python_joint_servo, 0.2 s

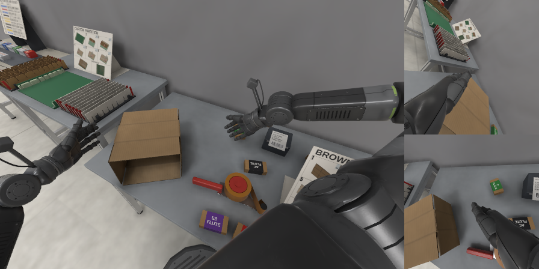R joints 25 103 -44 130 77 -32 121, 371 -324 243, 31 78 -55, 49 -63 -61, 23, tips 55 104 74, 25 135 106, 5 148 107, -16 136 106, -36 115 94. L joints 31 30 -29 103 66 -41 74, 530 39 293, 5 -99 -12, -97 -8 23, 23, tips 56 -104 74, 25 -135 106, 4 -148 107, -16 -136 106, -36 -114 95. Torso joints 339. Base. Head -32 46. Camera 65 -44 671, 58 -37 -73, -53 -85 1
right.servo_j([0.445, 1.800, -0.773, 2.270, 1.346, -0.560, 2.105])
right.gripper.move(0.023)
right.move_thumb(0.055, 0.104, 0.074)
right.move_index(0.025, 0.135, 0.106)
right.move_middle(0.005, 0.148, 0.107)
right.move_ring(-0.016, 0.136, 0.106)
right.move_little(-0.036, 0.115, 0.094)
left.servo_j([0.543, 0.517, -0.501, 1.802, 1.154, -0.708, 1.300])
left.gripper.move(0.023)
left.move_thumb(0.056, -0.104, 0.074)
left.move_index(0.025, -0.135, 0.106)
left.move_middle(0.004, -0.148, 0.107)
left.move_ring(-0.016, -0.136, 0.106)
left.move_little(-0.036, -0.114, 0.095)
torso.move(0.339)
base.move(0.000, 0.000, 0.000)
head.move(-0.560, 0.803)

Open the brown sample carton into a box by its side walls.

right.servo_j([0.462, 1.723, -0.878, 2.286, 0.959, -0.446, 2.359])
left.servo_j([0.565, 0.509, -0.504, 1.772, 1.167, -0.712, 1.285])
left.move_little(-0.036, -0.115, 0.095)
head.move(-0.558, 0.803)
